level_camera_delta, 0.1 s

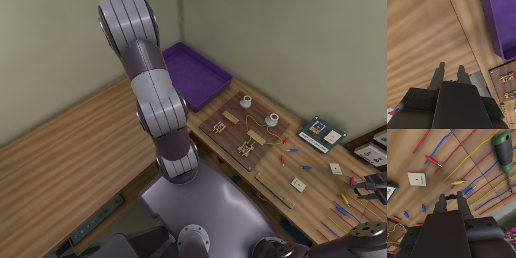R 644 656 82, 1 100 0, 19 0 -98, 29. L -199 574 485, 0 100 0, 100 0 6, 34. Base. Camera 740, 0 88 48, 100 0 0

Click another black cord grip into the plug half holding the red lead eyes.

R500500501500500500490 L499501502500500500500 B501535500
